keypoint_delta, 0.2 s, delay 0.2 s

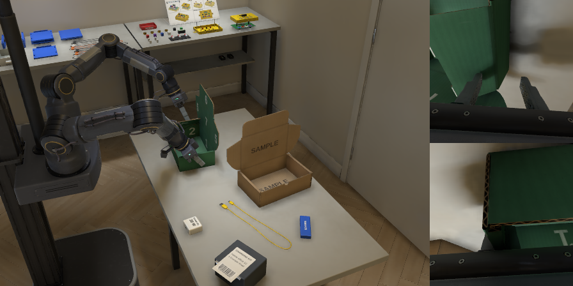R -77 1057 1466, 55 82 17, -30 0 96, 9. L -148 982 1714, 40 88 -24, -17 33 93, 61. Base. Camera 1085, -1 55 84, 100 2 0

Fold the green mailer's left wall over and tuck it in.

R499506500499499509504499492 L498525469531485492521489509
